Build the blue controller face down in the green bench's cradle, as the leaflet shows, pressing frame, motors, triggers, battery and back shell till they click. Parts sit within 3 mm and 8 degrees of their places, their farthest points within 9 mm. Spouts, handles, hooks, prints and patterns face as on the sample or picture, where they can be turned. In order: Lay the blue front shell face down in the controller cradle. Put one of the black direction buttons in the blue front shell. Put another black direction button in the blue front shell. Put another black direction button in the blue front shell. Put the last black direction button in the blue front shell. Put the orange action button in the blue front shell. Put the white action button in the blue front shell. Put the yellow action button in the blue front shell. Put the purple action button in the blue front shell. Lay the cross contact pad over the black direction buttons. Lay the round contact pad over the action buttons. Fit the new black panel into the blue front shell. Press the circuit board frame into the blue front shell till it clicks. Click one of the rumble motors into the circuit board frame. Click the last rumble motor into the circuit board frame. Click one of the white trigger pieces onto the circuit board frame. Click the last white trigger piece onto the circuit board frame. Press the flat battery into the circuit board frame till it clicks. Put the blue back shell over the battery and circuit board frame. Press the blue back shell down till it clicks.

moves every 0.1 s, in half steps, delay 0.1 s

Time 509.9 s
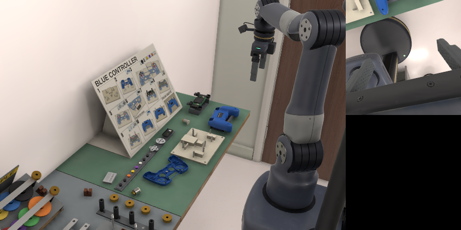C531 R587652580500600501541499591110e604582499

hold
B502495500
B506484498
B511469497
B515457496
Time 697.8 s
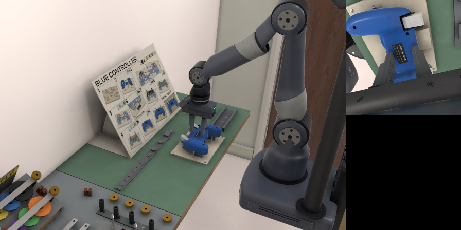C531 R534698554500600500410500544032e593583531

R510402497500500500540
R513404495500500500533
R513422495499500498531
R511442496
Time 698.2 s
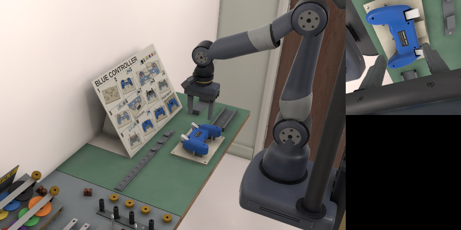C531 R536679553499600500410499544068e606582526

R508464498
R502484499
R500496500
hold
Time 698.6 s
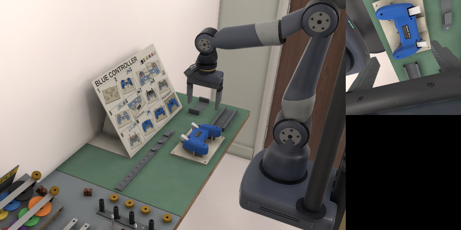C531 R537670552500600500410500544090e611582525

hold
hold
hold
hold
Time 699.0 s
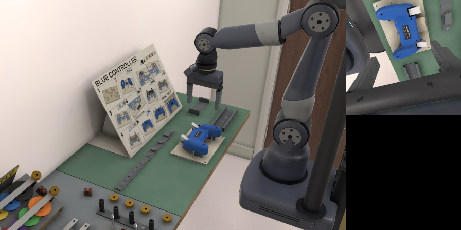C531 R537670552500600500410500544090e610582525

hold
hold
hold
hold
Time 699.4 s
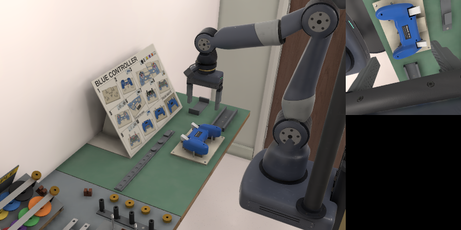C531 R537670552500600500410500544090e610582525

done
